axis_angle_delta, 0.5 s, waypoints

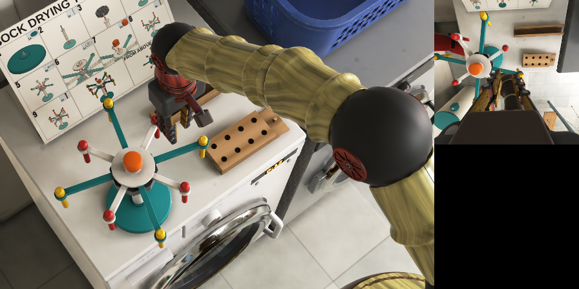R 622 -91 316, 1 0 -100, -24 -97 0, 28. Base. Camera 253 343 1496, 22 -35 -91, -78 -62 5

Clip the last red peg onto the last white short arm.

position: -3.6 1.0 1.7; rotation: 0.07 0.72 -0.69 1.3; gripper: 6.0
base: -0.1 0.0 0.0
